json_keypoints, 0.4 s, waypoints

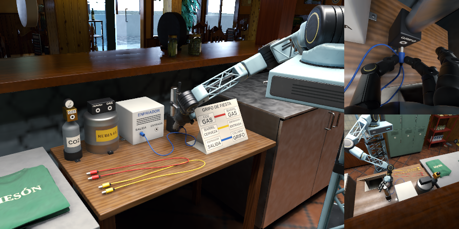R 742 -266 67, 43 -52 -74, -28 -85 44, 10, tips 0 -18 176, 30 94 176, 0 15 176, -30 95 176. Base. Camera -37 1040 716, 51 -78 -36, -83 -55 3
{"arm": {"points": [691.1, -202.9, 156.0, 746.3, -253.0, 60.8, 738.0, -278.5, 74.1], "thumb": [0.0, -18.4, 175.5], "index": [30.3, 94.3, 176.1], "middle": [0.0, 14.8, 176.0], "ring": [-30.3, 94.5, 176.1]}, "base": [0.0, 0.0, 0.000]}

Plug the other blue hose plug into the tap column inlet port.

{"arm": {"points": [696.2, -203.8, 158.1, 749.5, -258.8, 65.2, 743.7, -275.8, 74.1], "thumb": [0.0, 14.6, 158.5], "index": [30.3, 94.4, 176.0], "middle": [0.0, -30.2, 148.0], "ring": [-30.3, 95.1, 175.8]}}
